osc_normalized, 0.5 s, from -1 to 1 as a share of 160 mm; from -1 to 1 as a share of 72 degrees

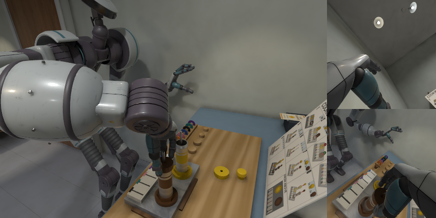R 644 -318 186, 1 0 -100, -19 98 0, 59, tips 21 18 154, 34 97 155, 9 98 155. L 477 313 249, 100 -1 -2, -2 9 -100, 119, tips 21 14 152, 30 -130 154, 6 -130 154. Base. Camera 876 -690 543, -47 79 -40, 87 49 -5

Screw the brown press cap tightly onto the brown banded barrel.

[-0.002, -0.005, 0.005, 0.001, 0.003, 0.787, 0.01, 0.000, 0.000, 0.000, 0.000, 0.000, 0.000, 0.000, 0.000, 0.000, 0.000, 0.000, 0.000, 0.000, 0.000, 0.000, -1.00, 0.000, 0.000, 0.000, 0.000, 0.000, 0.000, 0.000, 0.000, 0.000, 0.000, 0.000, 0.000]
